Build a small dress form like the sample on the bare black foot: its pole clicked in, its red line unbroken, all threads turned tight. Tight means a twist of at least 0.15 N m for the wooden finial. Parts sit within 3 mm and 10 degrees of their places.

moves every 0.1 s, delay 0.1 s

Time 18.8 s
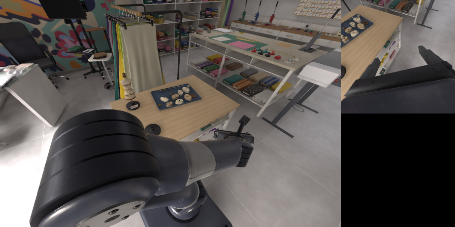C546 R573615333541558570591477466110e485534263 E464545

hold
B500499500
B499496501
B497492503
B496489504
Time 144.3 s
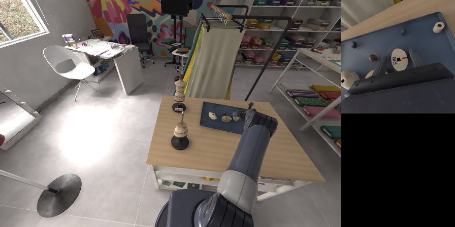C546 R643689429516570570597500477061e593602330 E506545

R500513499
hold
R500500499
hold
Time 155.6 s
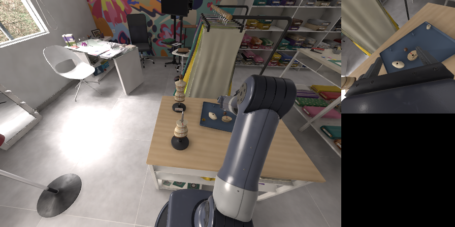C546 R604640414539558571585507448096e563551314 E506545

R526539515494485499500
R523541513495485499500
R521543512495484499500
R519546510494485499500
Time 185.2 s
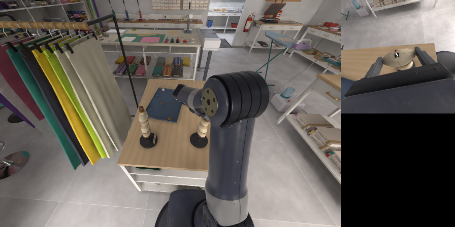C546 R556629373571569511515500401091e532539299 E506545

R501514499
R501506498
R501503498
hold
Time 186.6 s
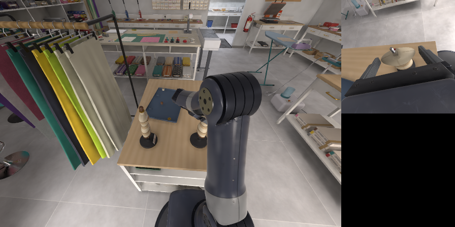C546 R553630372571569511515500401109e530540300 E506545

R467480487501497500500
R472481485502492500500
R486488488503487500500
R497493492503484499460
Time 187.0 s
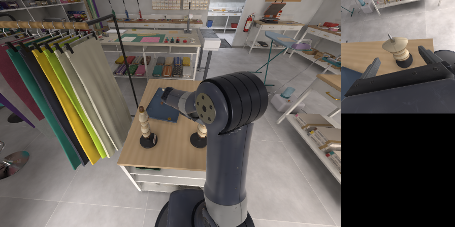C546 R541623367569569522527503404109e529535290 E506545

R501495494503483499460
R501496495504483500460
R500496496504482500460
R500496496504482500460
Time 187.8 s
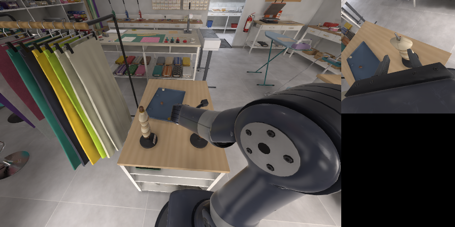C546 R541619363548563562572512432042e538528267 E506545

R500495494503482500500
R501494493503483500500
R502495493504483501500
R502495492503482500500
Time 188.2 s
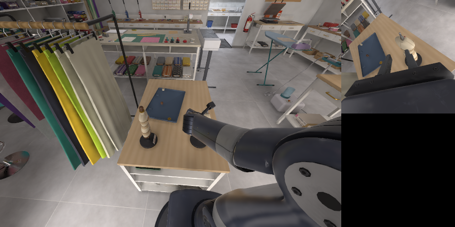C546 R541617360526558577589515458038e543528255 E506545

R503494492503482499500
R504493492503483499500
R505492492502483499500
R506492492502483498500
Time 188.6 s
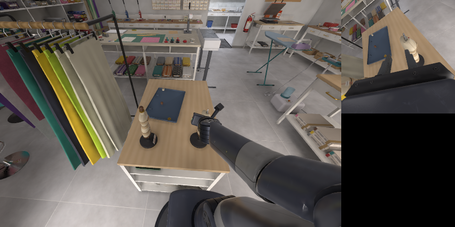C546 R543614357508555583597515481038e544528243 E506545

R507492494501483497500
R508492497500482496500
R508491499498482496500
R507492501497483496500
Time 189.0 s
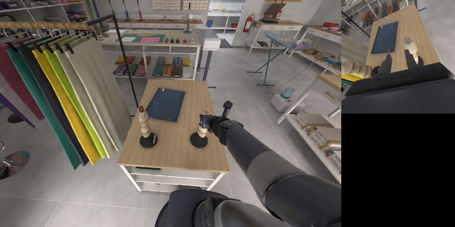C546 R547610356487556582599508511038e540529240 E506545

R507493503496484496500
R506494504495484496500
R504495505495483496500
R503496505495483496500
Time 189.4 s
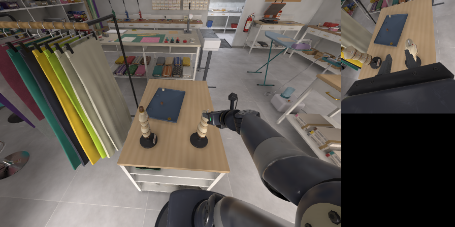C546 R548608357473562574595504532038e539528246 E506545

R503497505494484496500
R503497506494484496500
R503497506494484496500
R505495509495487496500
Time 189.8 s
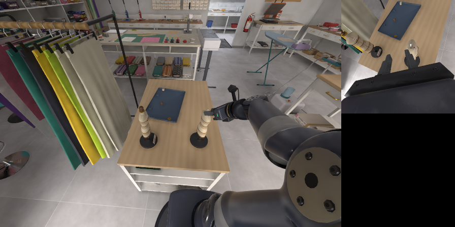C546 R550606360460571557583502556038e543528256 E506545

R506493515498493497500
R505494514501497499500
R503497507
R501499501500500500500
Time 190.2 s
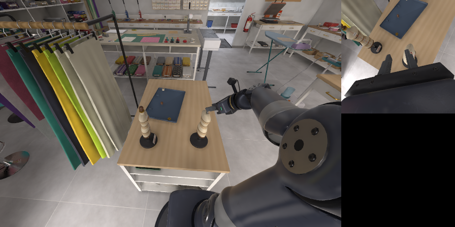C546 R552604364458572555580500560038e545528261 E506545

hold
hold
B500498502
B498493508
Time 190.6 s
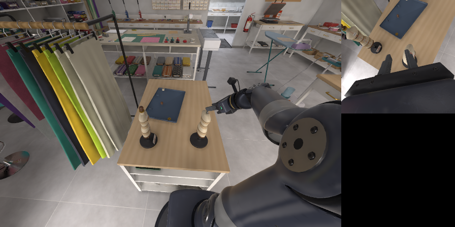C546 R552604364458572555580500560038e545528261 E506545

B496485517
R502499499 B495477527
B494469536
B493462544
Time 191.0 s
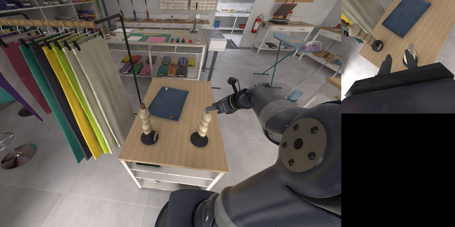C546 R552604364459572555580500560038e546528261 E506545

B492455552
B491449559
B490443566
B489440569
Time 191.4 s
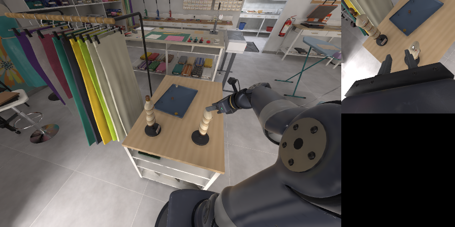C546 R552604365459572555580500560038e543528263 E506545

B489436574
B489434577
B489432579
B489432579
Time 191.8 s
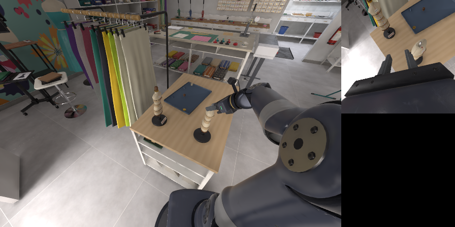C546 R552604365459572555580500560038e545528262 E506545

B489430580
B489433577
B490435576
B490438572
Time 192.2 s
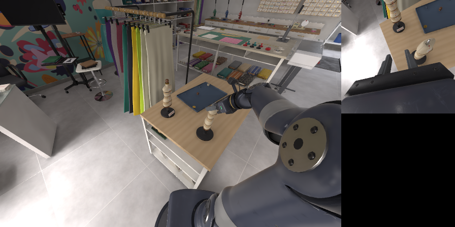C545 R552604365458572555580500560038e545528262 E506545

B490442567
B490448560
B491454554
B492459548
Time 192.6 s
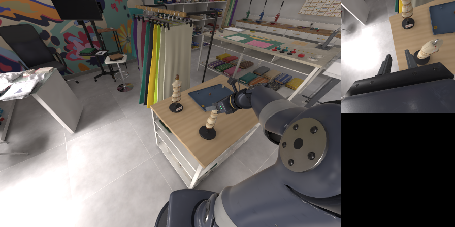C546 R552604365458572555580500560038e543528262 E506545

B494466540
B495473531
B496481522
B497489513
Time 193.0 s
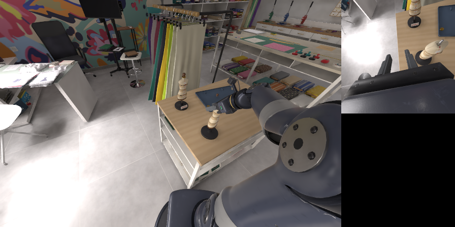C546 R551604365458572555580500560038e545528261 E506545

hold
B501497501
B503493502
B503488503
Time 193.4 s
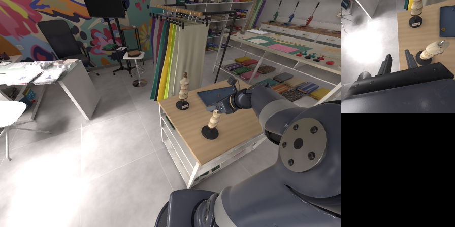C546 R552604364459572555580500560038e545528261 E506545

B504483505
B505478507
B507474508
B508470510
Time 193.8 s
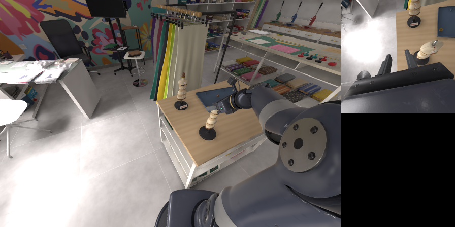C546 R552604365459572555580500560038e545528261 E506545

B509466511
B509462512
B511458514
B512454515
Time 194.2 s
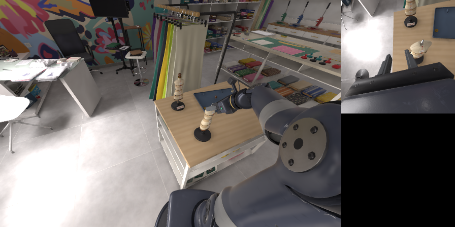C546 R552604365459572555580500560038e545528262 E506545

B513451516
B513447517
B514445518
B515441519
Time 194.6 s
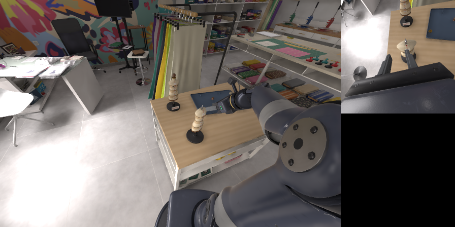C546 R552604365459572555580500560038e545528262 E506545

B516439520
B517437521
B517435521
B517433521
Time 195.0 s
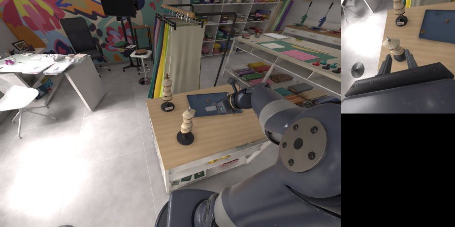C546 R552604364459572555580500560038e545528261 E506545

B518431523
R501500500 B519431523
B519430523
B519429523
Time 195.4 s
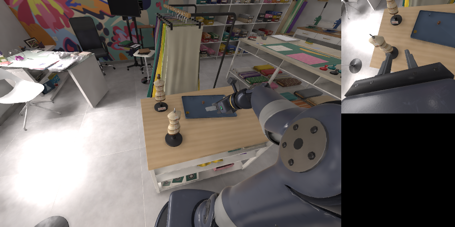C546 R552604365458572555580500560038e545528261 E506545

B519428523
B518429523
B519429524
B519430523
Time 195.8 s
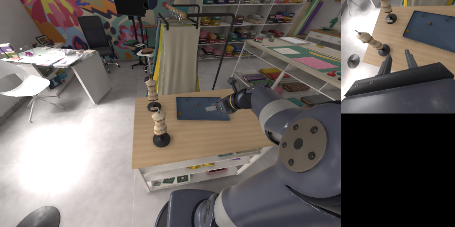C546 R552604365458572555580500560038e541528261 E506545

B519429523
B518431522
B518432522
B517435521
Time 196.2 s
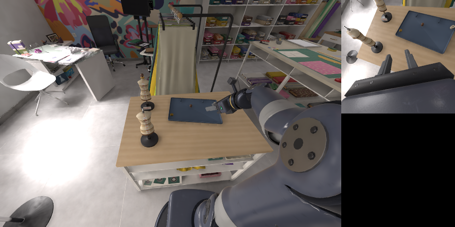C546 R551604365458572555580500560038e541528261 E506545

B516437521
B516438520
B516441519
B515444519
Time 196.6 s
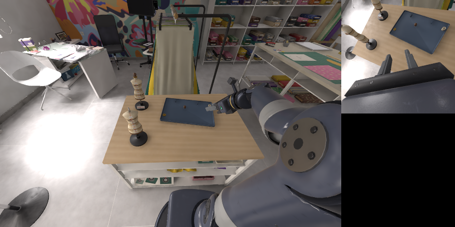C546 R551604365458572555580500560038e545528261 E506545

B514446518
B513449516
B512453515
B511456514
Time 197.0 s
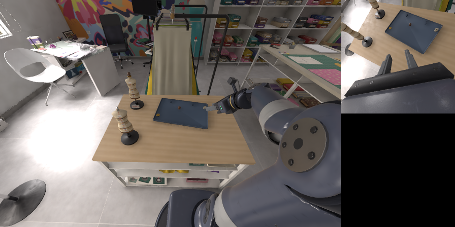C546 R551604364458572555580500560038e543528261 E506545

B510460513
B509464512
B508469511
B507473509
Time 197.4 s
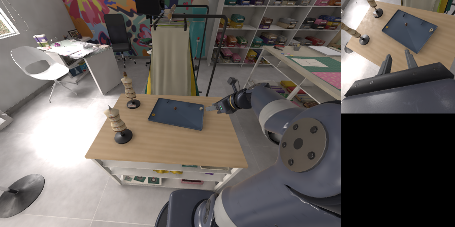C546 R551604365458572555580500560038e543528261 E506545

B506477507
B505481506
B504486505
B502490503
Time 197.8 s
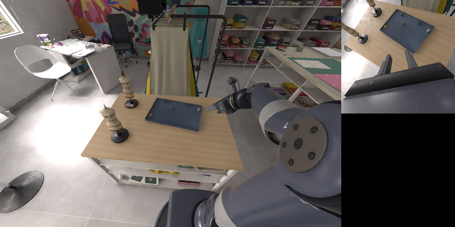C546 R551604364458572555580501560038e545528261 E506545

hold
hold
hold
hold
